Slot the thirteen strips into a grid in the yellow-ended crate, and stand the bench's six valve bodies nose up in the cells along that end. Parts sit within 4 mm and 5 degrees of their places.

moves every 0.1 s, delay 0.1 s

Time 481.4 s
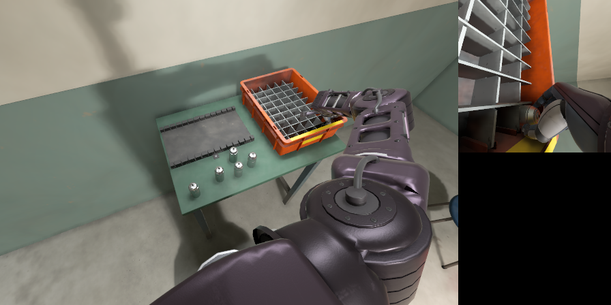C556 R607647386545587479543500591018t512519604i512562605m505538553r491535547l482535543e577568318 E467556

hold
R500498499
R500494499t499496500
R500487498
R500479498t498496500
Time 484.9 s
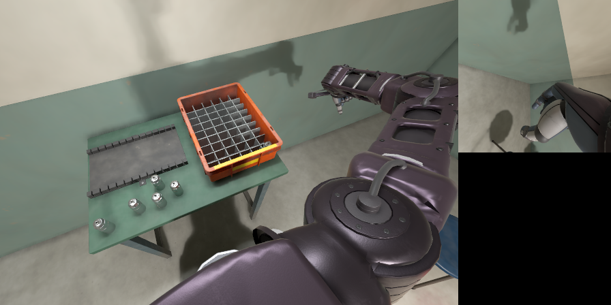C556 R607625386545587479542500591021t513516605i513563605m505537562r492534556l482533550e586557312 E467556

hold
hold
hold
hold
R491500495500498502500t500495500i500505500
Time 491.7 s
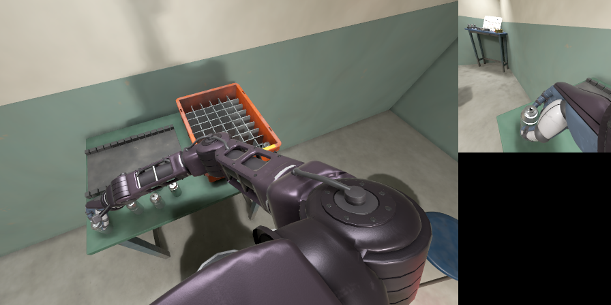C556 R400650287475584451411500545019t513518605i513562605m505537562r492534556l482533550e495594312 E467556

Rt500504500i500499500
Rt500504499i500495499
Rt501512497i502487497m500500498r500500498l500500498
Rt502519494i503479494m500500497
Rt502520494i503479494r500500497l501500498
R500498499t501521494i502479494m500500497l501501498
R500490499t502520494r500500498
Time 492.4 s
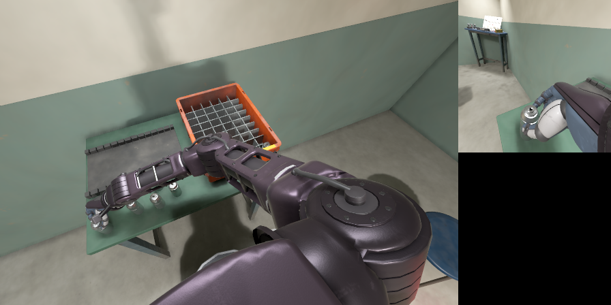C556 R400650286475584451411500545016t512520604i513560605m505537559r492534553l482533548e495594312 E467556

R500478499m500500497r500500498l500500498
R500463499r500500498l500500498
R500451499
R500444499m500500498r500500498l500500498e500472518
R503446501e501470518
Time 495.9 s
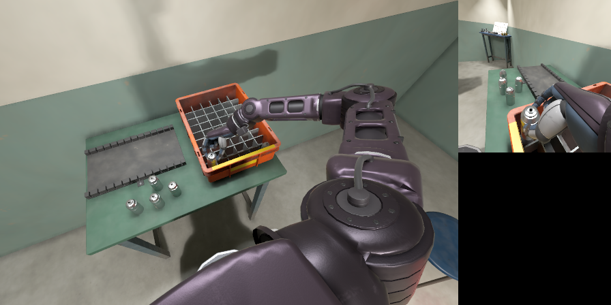C556 R486631335480584449407500536017t511520604i514560605m505538552r492535547l482535542e571569322 E467556

R499499498
hold
hold
hold
R498502499500500499500
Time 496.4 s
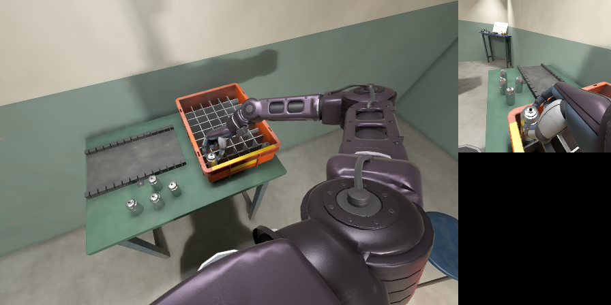C556 R486631335480584449407500536017t512520604i514560605m505538552r492536547l482535542e571569322 E467556

R497507498499500498500
R498510498
R499512499t504521494
R500515500
R500518501
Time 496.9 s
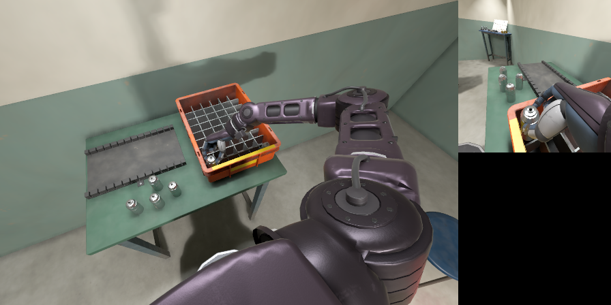C556 R486637335482584448407502536017t513519604i514560605m505538552r492536547l482535542e568572323 E467556

R500520500
R500521499
R500517499
R500511499
R500505499
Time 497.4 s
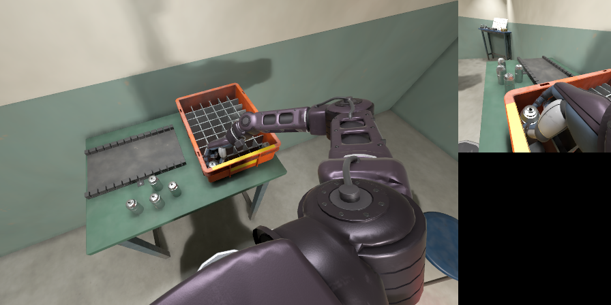C556 R486647335482584448407501536017t513519604i514560605m505538552r492536547l482535542e566578322 E467556

hold
hold
hold
R499500499t502511498i501489498
Rt499500500i500499500
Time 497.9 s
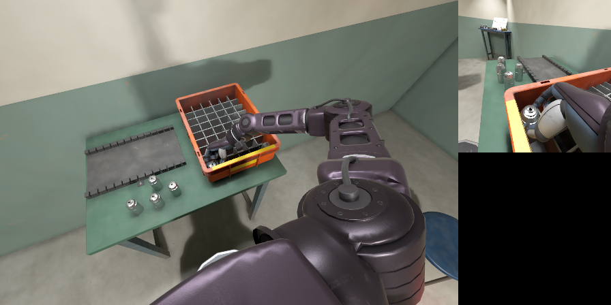C556 R486647336482584448407501536017t513519604i514560605m505538552r492536547l482535542e566578322 E467556

Rt500498500i500502500
Rt500498500i500503500
hold
hold
R500496499t499499500i500499500
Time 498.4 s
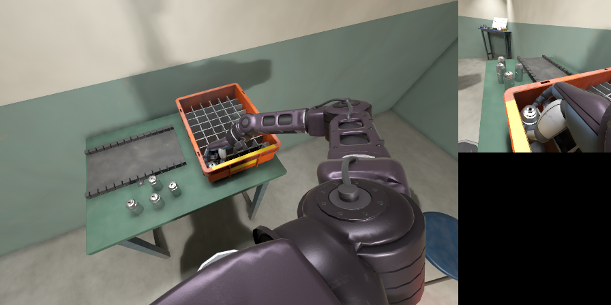C556 R486647336482584448407501536021t514517605i514563606m505538552r492536547l482535542e565578322 E467556

R500490499
R499479499
R499467499t500499500m500500501e508480503
R494462496501498500500t500494500i500505500m500499504r500499501l500499501e505478505
R483464490502494500500t500495500i499506500m500500505r500498505l500499503
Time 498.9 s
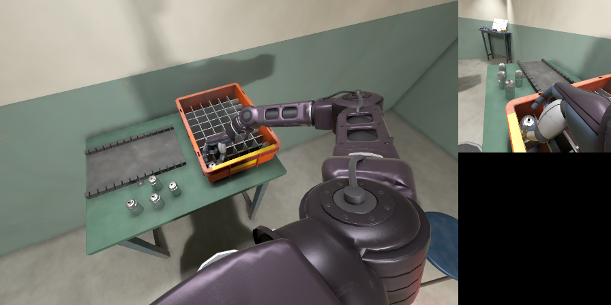C556 R485635335482584449406501535022t513515605i514563606m505537554r492536547l481535543e568571323 E467556

R469474483504490500500m500500505r500499504l501498506
R457488478506486500500m500500505r500499503
R450497474507483500500m500500504r499501503l500500502
R448500472508483500500m500499504l500500501
R449500472508483501500r500500503l500500501e451505512
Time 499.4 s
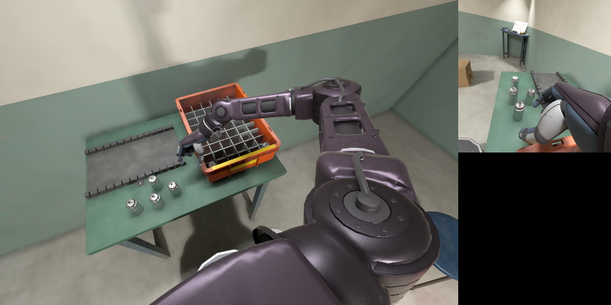C556 R465629324494589455401499511028t513511605i513568606m505537561r491535553l482534548e552571330 E467556

R450500472508483501500r500500502e447502510
R450501473507483501500l500500501e445501506
R450500473508483501500r500499501e444503501
R449500472508483501500r500499501e442503496
R450501472508484501500e442504491
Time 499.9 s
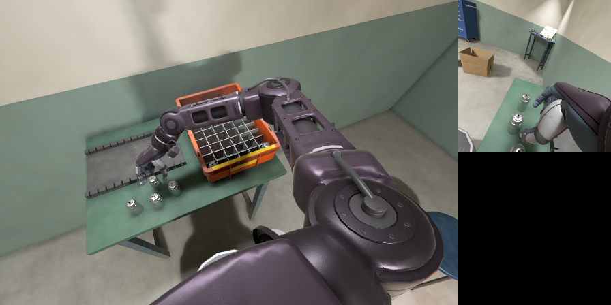C556 R439629311505594468402498479028t513511605i513568606m505536562r492534555l482533549e523572332 E467556

R454507474507485501500e445505487
R461517477506487501500
R473524483504491501500
R486525491
R495519496
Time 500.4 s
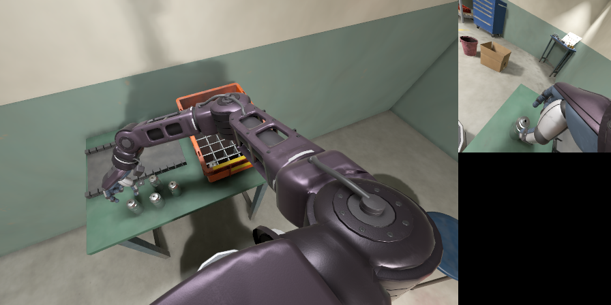C556 R422638302510597477408500460028t513511605i513568606m505536562r492534555l482533549e502578325 E467556

R499509498501500500500
R500502499
hold
hold
R500508499
R499517499500501500500
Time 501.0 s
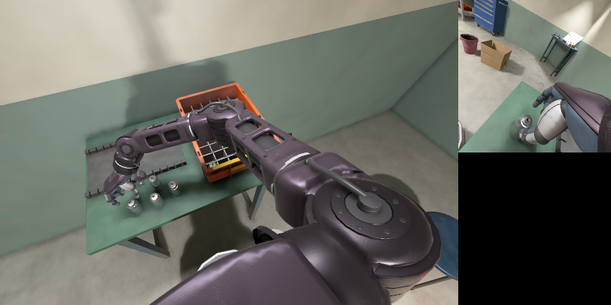C556 R421641302510597478408500460028t513511605i513568606m505536562r492534555l482533549e501581323 E467556

R499521499
R499520499
R499512499
hold
hold
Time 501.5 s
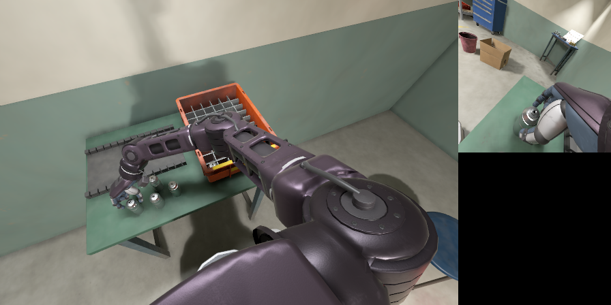C556 R421650302510597477408500461028t513511605i513568606m505536562r492534555l482533549e499585320 E467556

Rt500505500i500495500l501499501
hold
Rt500505500i500495500
R500500499t500504500i500494500
Rt500504500i500494500
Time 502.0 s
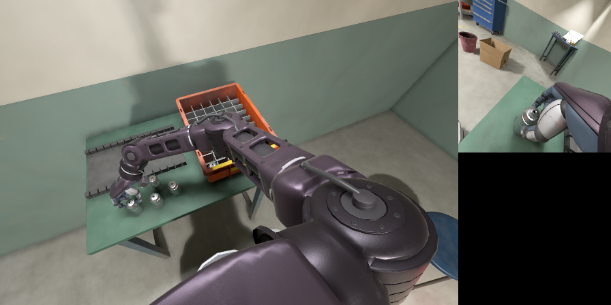C556 R421650302510597478408500461020t513516605i513562606m505536562r492534555l482533550e499585320 E467556

Rt500504500i500496500
Rt500503500i501495499
Rt500510498i501487497m500500498r500500498l500501498
Rt501518495i502480494m500500497l500500498
Rt502521494i503478493r500500497
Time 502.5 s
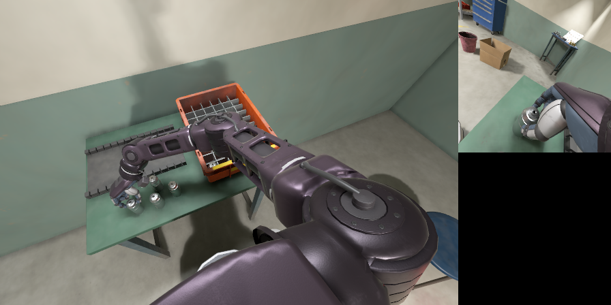C556 R421650302510597478408500461017t513518605i512559605m505536561r492534554l482533549e499585320 E467556

R500498499t502522494i504478493m500500497l501500498
R500489499m500500497r500500498
R500477499r500500498l501500498e503483510
R499461499m500500497r500500498l500500498
R500449499
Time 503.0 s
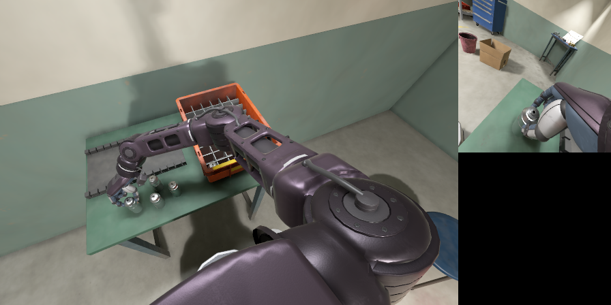C556 R421641302510597478408500461017t513518605i515559606m506536557r492533551l483533546e501579324 E467556

R501443499m500500497r500500498l500500498
R504444500
R516454506500502500500e521472515
R531466514500505500500t504522494m500501499r500501498l500501499e537474518
R544480520500507500500
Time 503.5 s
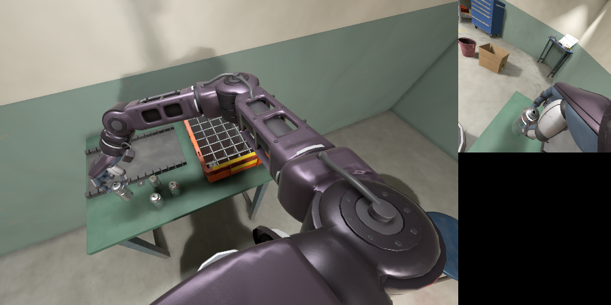C556 R428616305509597478407500464017t513518605i515559606m506537554r492534549l482533544e511564332 E467556

R549493522500508500500
R551499523500508500500
R551500524499508500500
R551500523499508499500e556496498
R550500523500507499500e551492495
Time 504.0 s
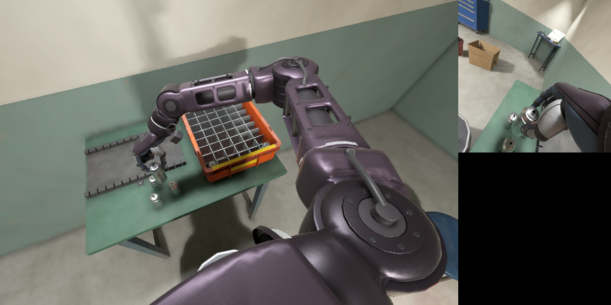C556 R454614318505597476402500478017t514518605i515559606m506537553r492534548l482534544e539562335 E467556

R551499523500507499500
R550499523500508500500
R550499523500508500500
R551500523500508499500
R550499523500508499500
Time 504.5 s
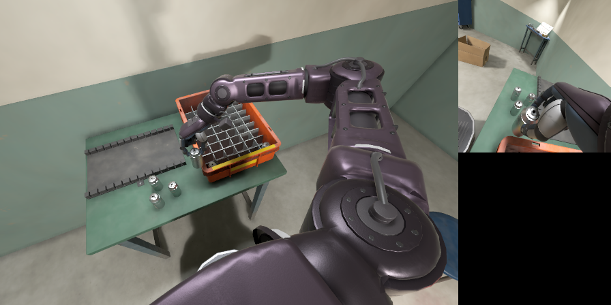C556 R481614330501597476400500493017t514518605i515559606m506537553r492534548l482534544e565559327 E467556

R550499523500508499500
R550499523500507500500t504522493i501478493r500501499l500501499
R550499524500507500500
R551499524500508499500
R550499523500508499500
